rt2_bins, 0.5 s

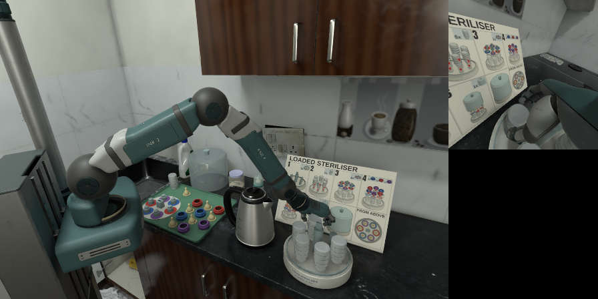R 728 -64 135, 24 34 -91, 79 -61 -2, 54, tips 15 12 124, 24 81 125, 7 81 125. Base. Camera 164 -662 752, 33 86 -38, 92 -38 -7

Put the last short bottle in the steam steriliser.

0 118 152 192 127 129 139 104 128 127 128 128 129 128 128 129 128 128 128 128
